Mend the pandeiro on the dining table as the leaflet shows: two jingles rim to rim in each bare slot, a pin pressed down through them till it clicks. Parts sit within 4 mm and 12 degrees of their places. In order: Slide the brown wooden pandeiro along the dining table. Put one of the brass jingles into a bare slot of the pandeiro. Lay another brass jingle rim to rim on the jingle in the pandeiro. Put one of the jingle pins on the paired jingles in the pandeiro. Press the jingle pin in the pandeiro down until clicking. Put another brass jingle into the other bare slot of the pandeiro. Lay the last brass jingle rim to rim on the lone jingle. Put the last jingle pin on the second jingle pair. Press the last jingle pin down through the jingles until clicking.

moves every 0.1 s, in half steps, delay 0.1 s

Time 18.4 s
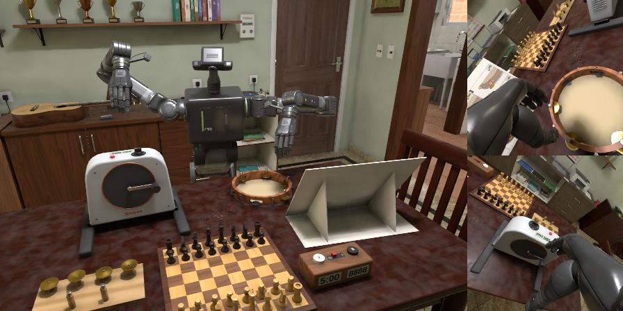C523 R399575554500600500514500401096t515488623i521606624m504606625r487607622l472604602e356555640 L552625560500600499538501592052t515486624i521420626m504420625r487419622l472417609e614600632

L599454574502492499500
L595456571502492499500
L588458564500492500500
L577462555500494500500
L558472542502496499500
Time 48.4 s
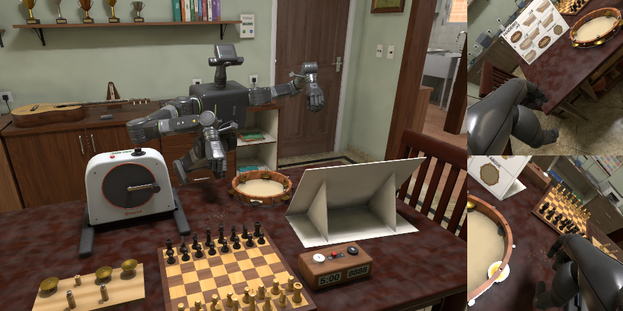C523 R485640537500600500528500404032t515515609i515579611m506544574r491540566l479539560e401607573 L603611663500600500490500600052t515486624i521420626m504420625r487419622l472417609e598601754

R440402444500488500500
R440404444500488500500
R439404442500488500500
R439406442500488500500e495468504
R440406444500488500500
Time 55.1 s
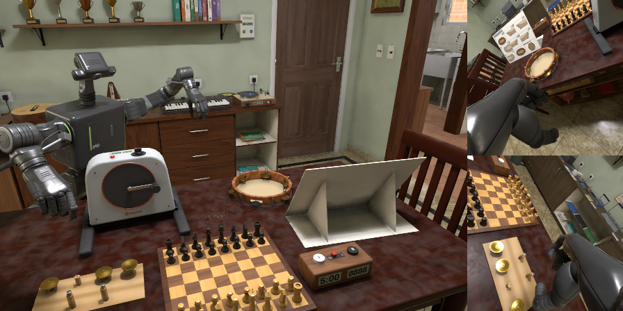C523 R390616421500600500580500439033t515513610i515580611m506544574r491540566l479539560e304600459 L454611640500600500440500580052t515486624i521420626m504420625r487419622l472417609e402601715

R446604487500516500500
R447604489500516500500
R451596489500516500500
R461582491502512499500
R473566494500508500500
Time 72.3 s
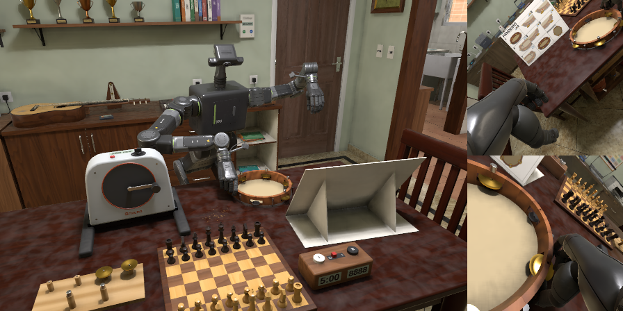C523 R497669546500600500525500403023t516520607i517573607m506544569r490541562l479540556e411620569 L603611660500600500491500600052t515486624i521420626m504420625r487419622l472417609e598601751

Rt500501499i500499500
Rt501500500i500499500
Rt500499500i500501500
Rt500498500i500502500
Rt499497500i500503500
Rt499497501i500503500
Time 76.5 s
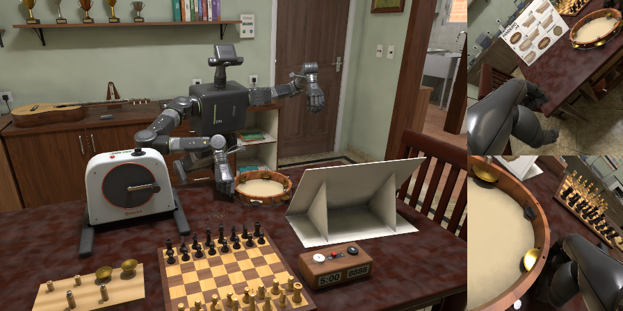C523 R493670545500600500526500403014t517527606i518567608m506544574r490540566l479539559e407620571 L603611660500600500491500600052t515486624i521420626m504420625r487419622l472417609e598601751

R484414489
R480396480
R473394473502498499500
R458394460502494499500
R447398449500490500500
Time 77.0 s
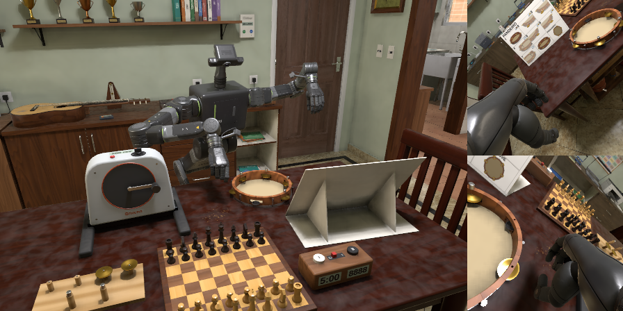C523 R488649540500600500526500403014t517527606i518567608m506544574r490540566l479539559e402610571 L603611660500600500491500600052t515486624i521420626m504420625r487419622l472417609e598601751

R442402443500488500500
R440406439500488500500e472464515
R440406439500488500500
R437404438500488500500
R438408440500488500500
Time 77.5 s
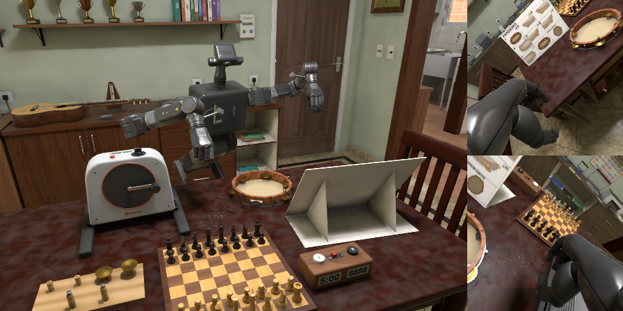C523 R473622525501600500536500407014t517527606i518567608m506544574r490540566l479539559e395601575 L603611660500600499491501600052t515486624i521420626m504420625r487419622l472417609e598601752

R438406440498488501500
R440404439498488501500
R441408441498488501500
R446416447500488500500
R454426455498492501500
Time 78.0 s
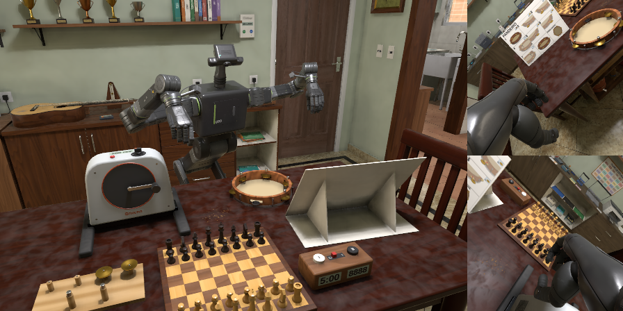C523 R457598509501600501546500411014t517527606i518567608m506544574r490540566l479539559e398593574 L603611660500600500491500600052t515486624i521420626m504420625r487419622l472417609e598601752

R465444465498494501500e525460493
R477464477498496501500
R487480490
R495494498
hold
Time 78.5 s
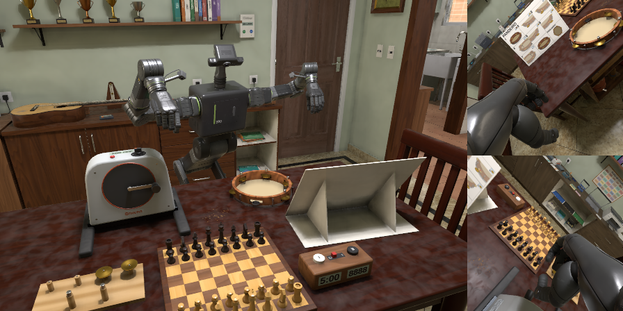C523 R449586501501600500551500414014t517527606i518567608m506544574r490540566l479539559e404585572 L603611660500600500491500600052t515486624i521420626m504420625r487419622l472417609e598601751

hold
hold
B499497501
B498491504
B496484507
B495478509
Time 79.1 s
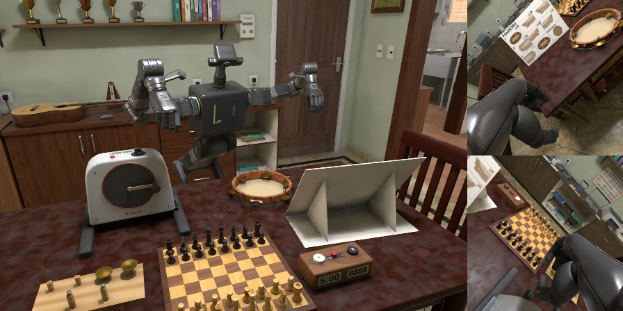C523 R449585501500600500551500414014t517527606i518567608m506544574r490540566l479539559e402585571 L602611660500600500491500600052t515486624i521420626m504420625r487419622l472417609e596601752

B494472512
B492466515
B491461517
B490455519
B489450521
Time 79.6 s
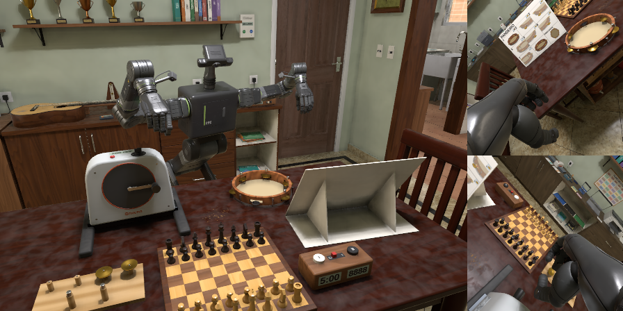C523 R442586494500600500555500417014t517527606i518567608m506544574r490540566l479539559e393586563 L588611661500600500486500599052t515486624i521420626m504420625r487419622l472417609e578601752

B488446524
B487441526
R498498501 B486437527
B485435528
B485432529
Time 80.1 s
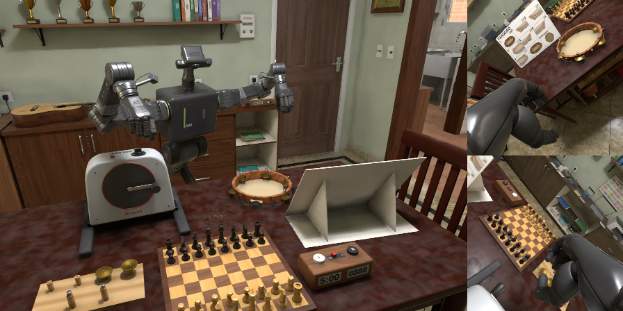C523 R431586482500600500562500422014t517527606i518567608m506544574r490540566l479539559e375585546 L561611661500600500477500597052t515486624i521420626m504420625r487419622l472417609e543601751

B485429530
B485428531
B484427532
B484428531
B484427531
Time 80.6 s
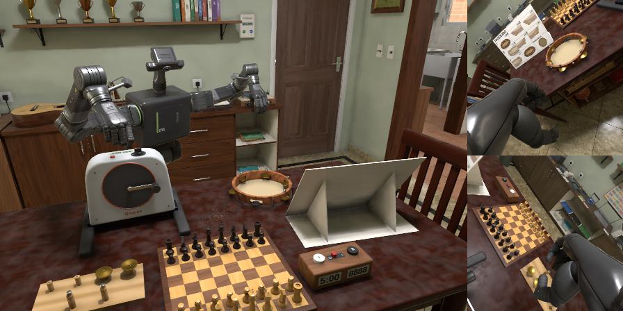C523 R417586463500600500572500430014t517527606i518567608m506544574r490540566l479539559e352585517 L523611657500600500465500594052t515486624i521420626m504420625r487419622l472417609e490601743

B485429531
B485429531
B485431530
B486434528
B486437527
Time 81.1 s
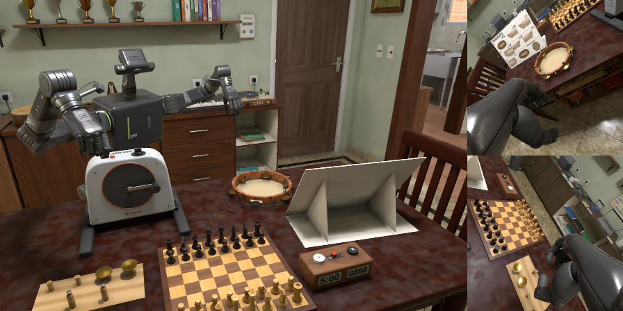C523 R407586447500600500578500438014t517527606i518567608m506544574r490540566l479539559e339585497 L493611651500600500456500590052t515486624i521420626m504420625r487419622l472417609e456601734

B487441525
B488445524
B489450522
B490454520
B491460517
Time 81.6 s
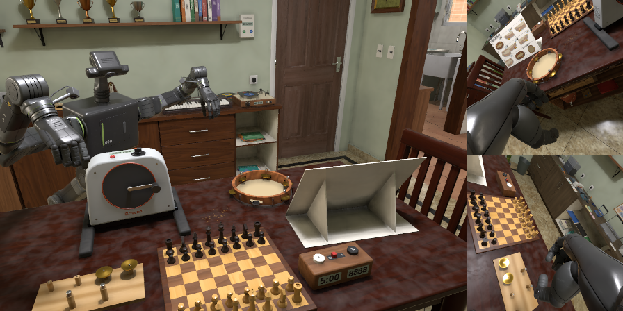C523 R399586431500600500584500445014t517527606i518567608m506544574r490540566l479539559e327585474 L467611642501600500448500585052t515486624i521420626m504420625r487419622l472417609e422601722

B492466514
B493472512
B495478510
B496484507
B497491504
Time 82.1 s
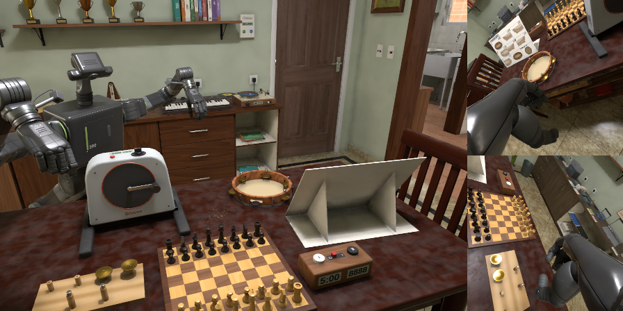C523 R396586422500600500586500450014t517527606i518567608m506544574r490540566l479539559e322585461 L452611636501600500443500582052t515486624i521420626m504420625r487419622l472417609e403601713

hold
hold
hold
hold
hold
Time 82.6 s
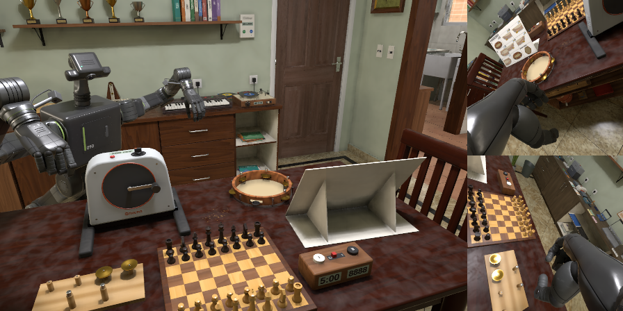C523 R396585421500600500587500450014t517527606i518567608m506544574r490540566l479539559e321585460 L450611635500600500443500582052t515486624i521420626m504420625r487419622l472417609e401601712

hold
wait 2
Rt500500501
Rt501496506i499506507m499500506
Rt501485515i500519516m499504524
Rt501473517i504531516m499528545
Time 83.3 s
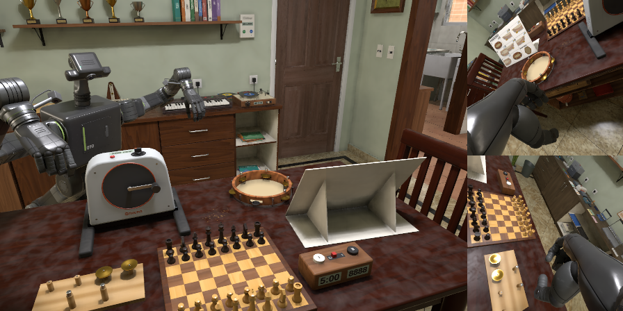C523 R396586421500600500587500450015t517526608i517569610m506543576r490540566l479539559e321585460 L450611635500600500443500582052t515486624i521420626m504420625r487419622l472417609e401601712

Rt498471511i504527508m499552542
Rt498479503i506517500m500554524
Rt498489499m502535506
Rt499494498i503503499m502517499
Ri501502500
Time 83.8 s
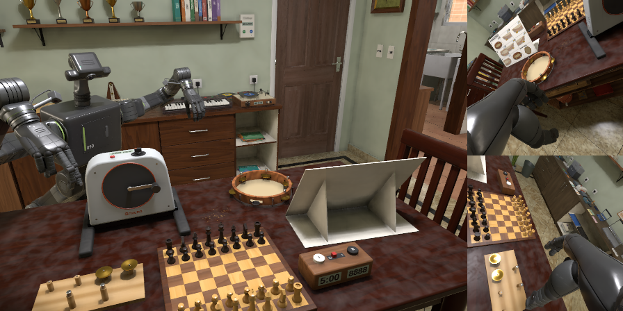C523 R396586421500600500587500450095t516491624i523604625m505600626r490540566l479539559e321585460 L450611635500600500443500582052t515486624i521420626m504420625r487419622l472417609e401601712

hold
Rm500501500
R497504499t500507501i500497501m500495500
R497524493500502500500t500513501i500492500m500489500
R496550486500504500500t499514501i500489500m500487500
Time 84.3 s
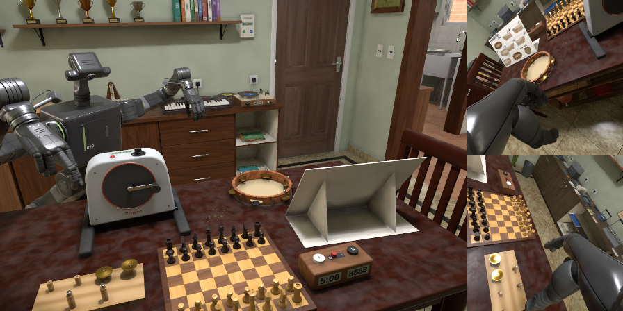C523 R396586421500600500587500450096t516490623i524603625m507606625r490540566l479539559e321586460 L450611635500600500443500582052t515486624i521420626m504420625r487419622l472417609e401601712

R495578478500506500500t499511500i500490499m500487500
R494594472500506500500t500510500i500490500m500487501
R493602470500508500500t500513500i500487500m500488500
R494602472500508500500t500514500i500487500m500488500
R494602472500508500500t500512500i500488500m500488500e467532499
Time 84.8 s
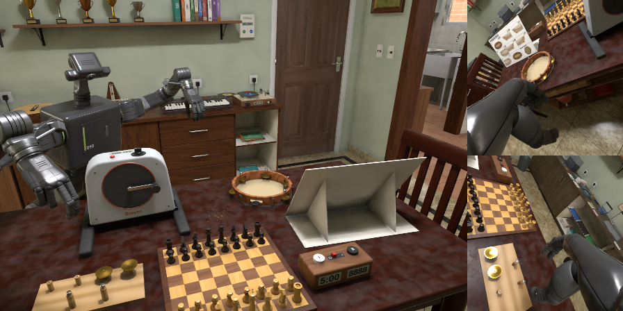C523 R395607415500600500584500446060t515510624i524585625m506584625r490540566l479539559e314596458 L450611635500600500443500582052t515486624i521420626m504420625r487419622l472417609e401601712

R494600472500506500500t500509500i500488500m500488500
R494600472499506498500t500509500i500488500m500488500
R494600472499508498500t500499500i500499500m500499500
R494596472500508500500t501510498i499495499m500495499r500501498l500500499
R494582476500506500500t500502500i500497500m500497500r500501500l501500500
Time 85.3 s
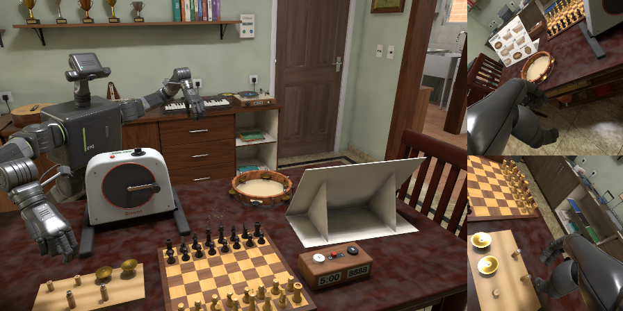C523 R394634407500600500580500440028t515525624i524568625m506568625r490540566l479539559e308605458 L450611635500600500443500582052t515486624i521420626m504420625r487419622l472417609e401602712

R497562484498504501500t500503500
R498540490t500503500i500498500m500498500r500500501
R498516496500502500500t501517495i499492498m499492497r500500498l500500498
Rt500501500i500499500m499500500r500499500l499500500
Ri501502501m500502501l500500501
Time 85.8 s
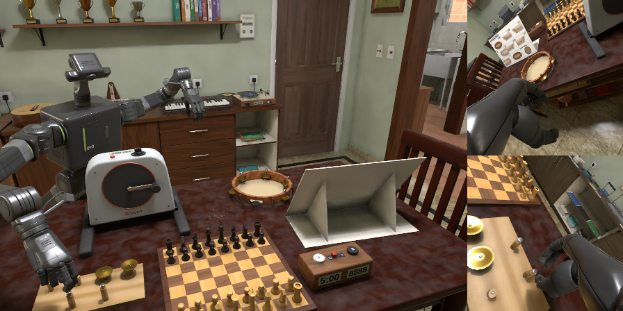C523 R393649403499600500578501437015t515533623i523563625m506563624r490541565l479539559e308609458 L450611635500600500443500582052t515486624i521420626m504420625r487419622l472417609e401602712

Ri501504501r500500501
hold
hold
R501498502
hold
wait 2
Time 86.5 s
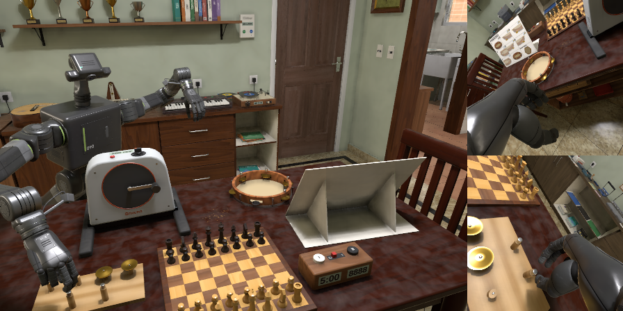C523 R393649403500600500578500437020t515530624i524565625m506565625r490540566l479539560e308609458 L450611635500600500443500582052t515486624i521420626m504420625r487419622l472417609e401602712

R498508501
R498518501499500498500
R498524501
R500524500
R500524500500498500500
R498520501
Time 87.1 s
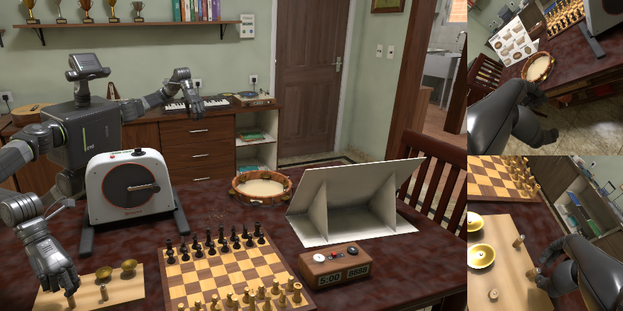C523 R393654403500600500578500437020t515530624i524565625m506565625r490540566l479539560e307611458 L450611635500600500443500582052t515486624i521420626m504420625r487419622l472417609e401602712

R498512501
hold
hold
Rt500502500i500497500m500497500
Rt500505500i500495500m500495500
Ri500495500m500495500
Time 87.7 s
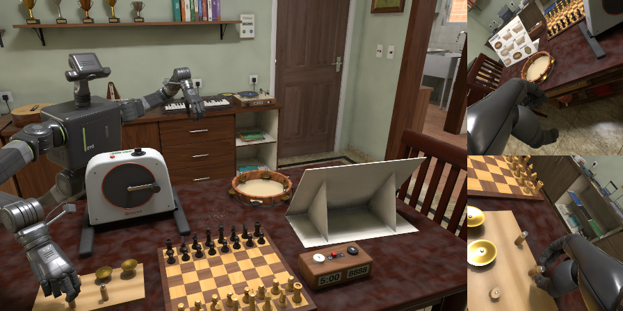C523 R393657403500600500578500438019t515530624i524564625m506564625r490540566l479539560e307612459 L450611635500600500443500582052t515486624i521420626m504420625r487419622l472417609e401602712

Rt500504500i500495500m500495500
Rt500503500i500495500m500495500
Rt500503500i500495500m500495500
Rt500504500i500494500m500494500
Rt500501500i499498499m500499499
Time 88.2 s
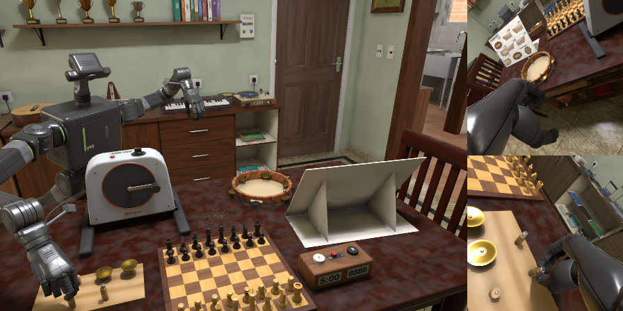C523 R393657403500600500578500438006t515535624i524556626m506556626r490540566l479539560e307612459 L450611635500600500443500582052t515486624i521420626m504420625r487419622l472417609e401602712

Rt500505498i499497498m500497498r500500499l500500499
Rt501509497i498496498m500496497r500500497l500500497
Rt501511496i499495498m500494497
Ri499494498r500500497l501500497
Rt501509497r500500497l501501498
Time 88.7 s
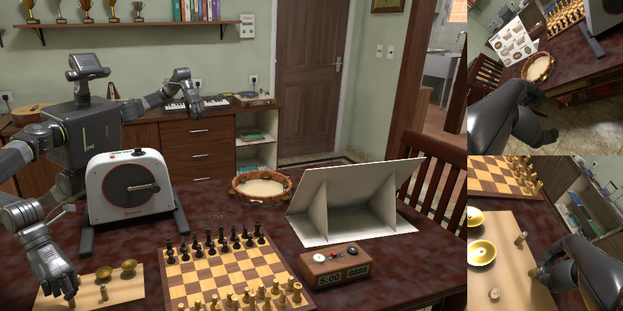C523 R393657403500600500578500438004t515537624i524556626m507555625r490540563l479539557e307612459 L450611635500600500443500582052t515486624i521420626m504420625r487419622l472417609e401602712

Rl501501498
Rr500500497l500500498
hold
Rr499500497l500500498
R499494503
R499480503
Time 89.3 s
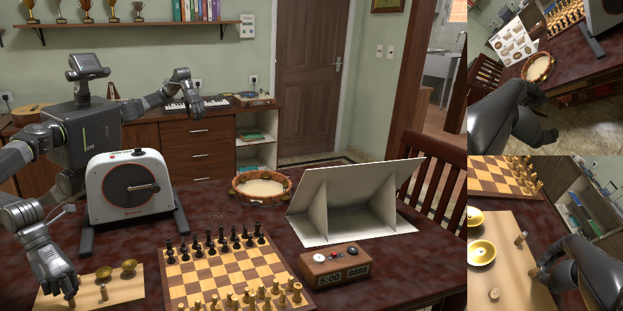C523 R393657403500600500578500438003t515537624i524556625m507555625r490540559l479540554e307612459 L450611635500600500443500582052t515486624i521420626m504420625r487419622l472417609e401602712

R500464500i498494498r500501499l500501498
R498454501
R498452501
R498446501t502509497m499496498r500501499l500501499e502478499
R499440503
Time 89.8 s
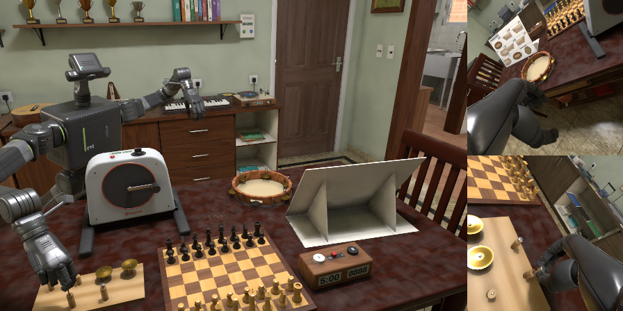C523 R393649403500600500578500438003t515537624i524556626m507554625r490541557l478541551e307609458 L450611635500600500443500582052t515486624i521420626m504420625r487419622l472417609e401602712

R500422511500498500500
R502408519500496500500r500502499
R504392529500494500500t501505498i499495498m500499499
R504384540500492500500
R503378542500490500500t501506498
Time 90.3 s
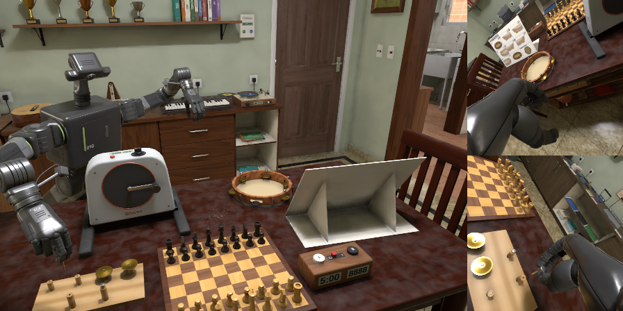C523 R393628406501600500580500440003t515537624i524556626m506554624r490543556l478542551e309603458 L450611635500600500443500582052t515486624i521420626m504420625r487419622l472417609e401601712

R501380541500490500500t501507498i499495498m500498499e522454501
R503380542500490500500t501509498i498494498m500497499
R503390540501492502500t501507498m500498499
R504404533501494502500t501505499i499495499m500499500
R501420528500494500500i499495498l500500501
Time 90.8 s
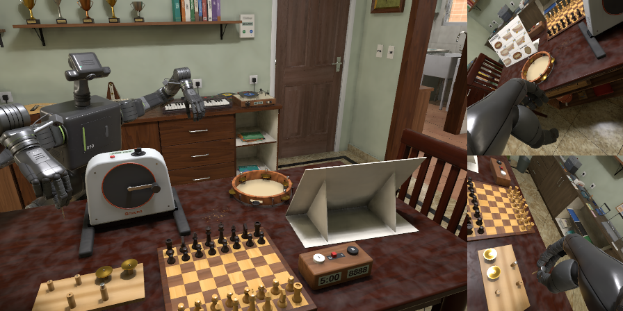C523 R394597417501600500585499447003t515537624i524556626m506554624r490543556l478542550e316591459 L450611635500600500443500582052t515486624i521420626m504420625r487419622l472417609e401601712

R501440522r499500501
R499460513500496500500t501507498i499494498m500497499
R499478507
R499492503
hold
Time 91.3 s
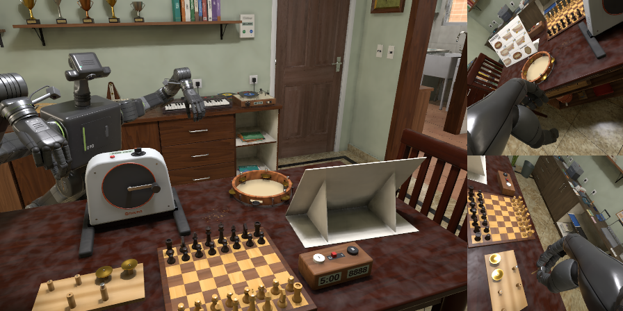C523 R395583422500600500587500450003t515537624i524555626m506554625r489543557l478542551e321585460 L450611635500600500443500582052t515486624i521420626m504420625r487419622l472417609e401601712

hold
hold
B501503499
B502509496
B504515493
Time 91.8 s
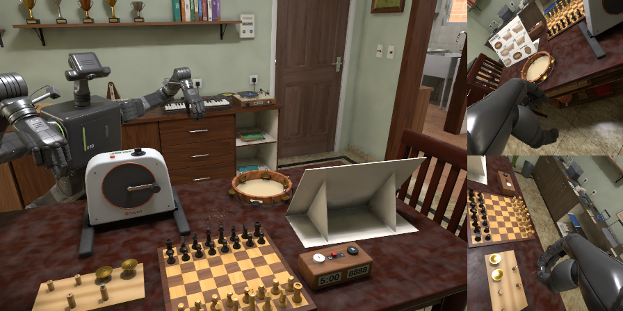C523 R395583422501600500587500450003t515537624i524555626m506554625r489543557l478542551e322585461 L451610635501600500443500582052t515486624i521420626m504420625r487419622l472417609e402601713

B505521491
B507527489
B508533486
B510539484
B511544482
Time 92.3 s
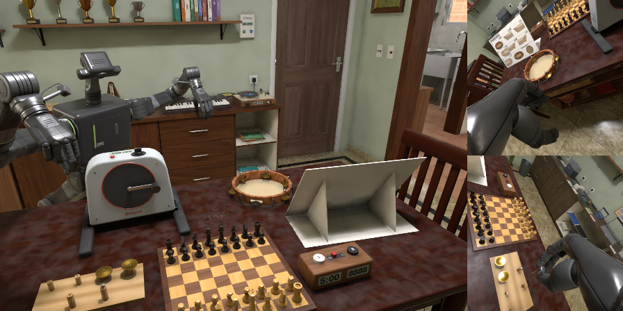C523 R398583430501600500585500447003t515537624i524555626m506554625r489543557l478542551e325585469 L462611640500600500446500584052t515486624i521420626m504420625r487419622l472417609e414601718

Rm500499500 B512548480
B514553478
B515558476
B516562474
B517564473
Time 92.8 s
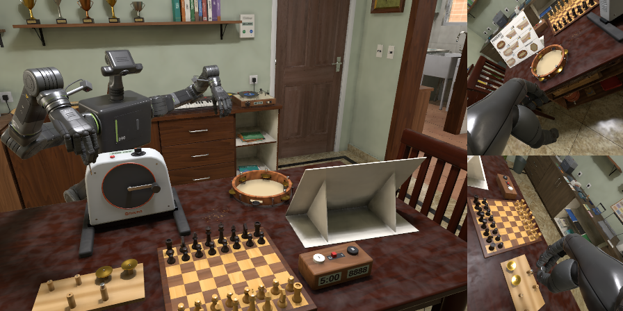C523 R404583445501600500580500440003t515537624i525555626m506554625r489543557l478542551e335585489 L486611649501600500453500588052t515486624i521420626m504420625r487419622l472417609e443601731

B518566472
B518567471
B518570470
B519571470
B519572469
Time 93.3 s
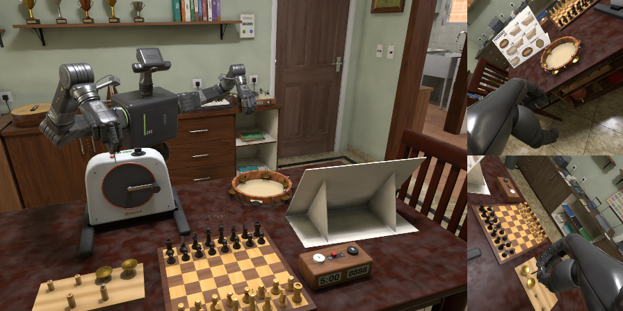C523 R415583463501600500573500432003t515537624i525555626m506554625r489543557l478542551e350585515 L518611658500600500463500593052t515486624i521420626m504420625r487419622l472417609e483601743

B519572469
B519572470
B519570471
B519569471
B517565472
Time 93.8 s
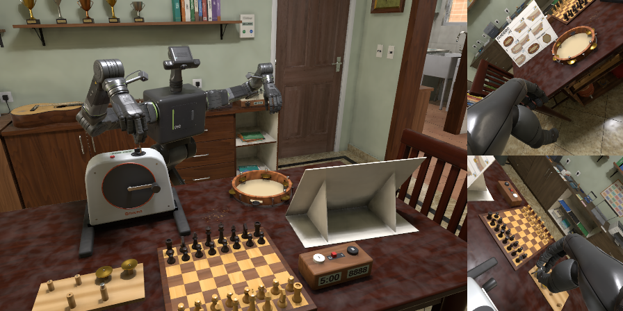C523 R428583482500600500565499424003t515537624i525555626m506554625r489543557l478542551e370585540 L552611664500600500474500596052t515486624i521420626m504420625r487419622l472417609e527601752

B516563474
B516560475
B515556476
B513552478
B512547480
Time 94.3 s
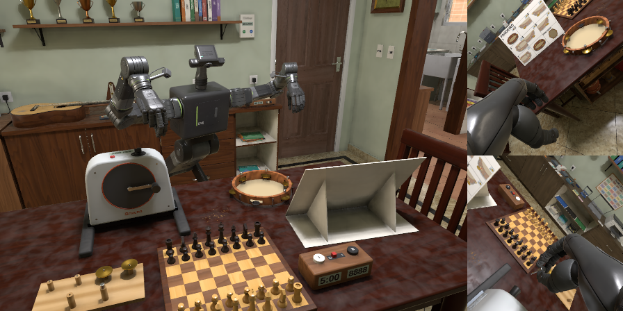C523 R442583496500600500558500418003t515537624i525555626m506554625r489543557l478542551e389585559 L582611665500600500483500599052t515486624i521420626m504420625r487419622l472417609e566601755

B511543482
B509537484
B508531487
B507526489
B505520492
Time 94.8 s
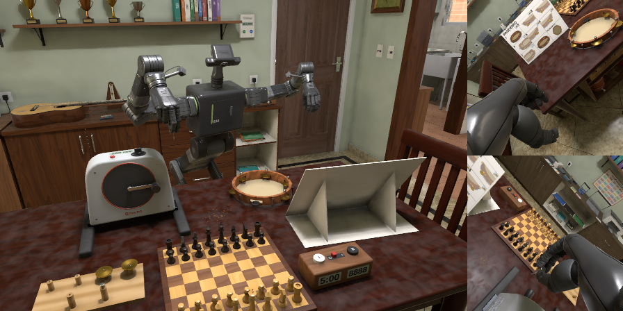C523 R450583504500600500553500415003t515537624i525555626m506554625r489543557l478542551e402585572 L601611665500600500489500599052t515486624i521420626m504420625r487419622l472417609e592601756

Rt503507498i498494498m500498499 B503514494
B501507497
hold
hold
hold
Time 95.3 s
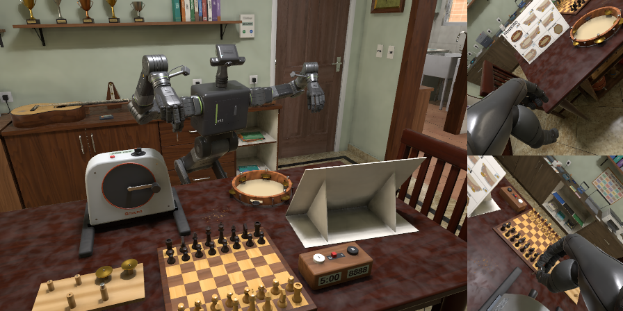C523 R452583506500600500551500414003t516537624i524556626m506554625r489543557l478542551e406585575 L605611665500600500490500600052t515486624i521420626m504420625r487419622l472417609e599601756

hold
hold
hold
hold
hold
R512508512500502500500
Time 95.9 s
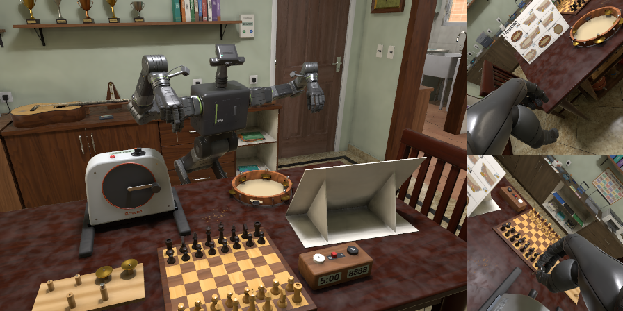C523 R452583506500600500551500414003t516537624i524556626m506554625r489543557l478542551e406585575 L605611665500600500490500600052t515486624i521420626m504420625r487419622l472417609e599601756

R527522525500506500500t501507498i498493497
R545536541500512500500
R559548553500516500500t501508497m500498499
R571556560500516500500t502509497i498493497m500497499r500500499
R574558563502516499500t502510497i498492497
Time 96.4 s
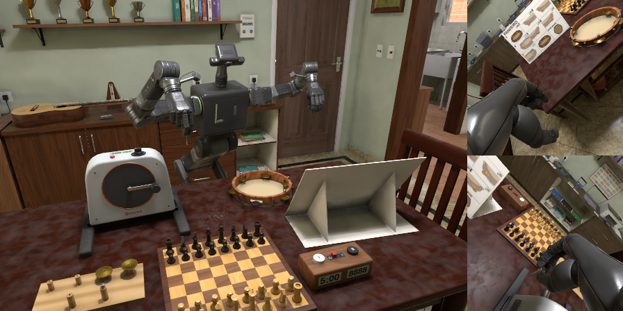C523 R461590513500600499545499411003t515537624i524555625m506554625r489543557l478542551e403590575 L605611665500600500490500600052t515486624i521420626m504420625r487419622l472417609e599601756

R573558566502518499500e506516495
R573562566502518499500e514514492
R572566562502518499500e521516488
R567570558502518499500
R561570554500516500500
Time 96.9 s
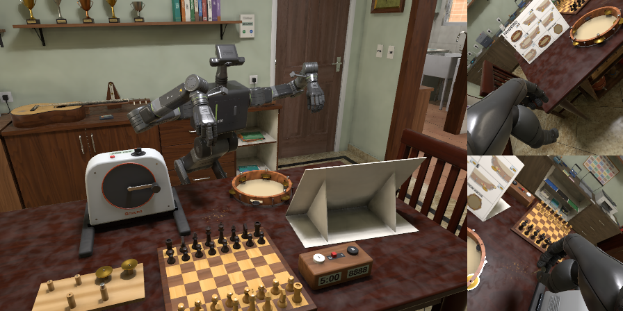C523 R480607530500600500530500404002t515537624i524555625m506554625r490543556l478542551e406595574 L605611665500600500490500600052t515486624i521420626m504420625r487419622l472417609e599601756

R555576550500514500500
R547576542502512499500
R542578536502512499500
R534574531500510500500t501506498i499494498m500499499
R527568527500508500500e524524494
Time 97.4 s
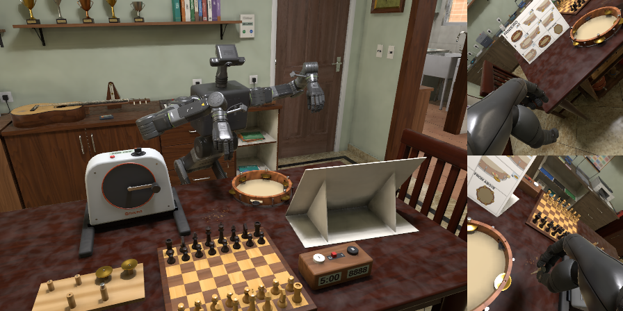C523 R495627542500600500517500401002t515537624i524555625m506554625r490543556l478542551e414602570 L605611665500600500490500600052t515486624i521420626m504420625r487419622l472417609e599601756

R519552518500506500500e518516496
R512536512500504500500t501507498
R506518508
hold
hold
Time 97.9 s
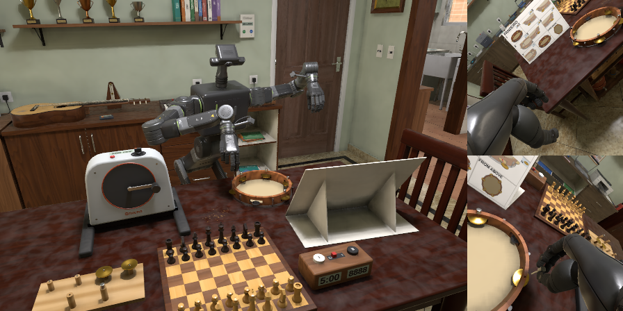C523 R500640547500600500512500401003t515537624i524555625m506554625r490543556l478542551e419607569 L605611665500600500490500600052t515486624i521420626m504420625r487419622l472417609e599601756

hold
hold
hold
R495498498
hold
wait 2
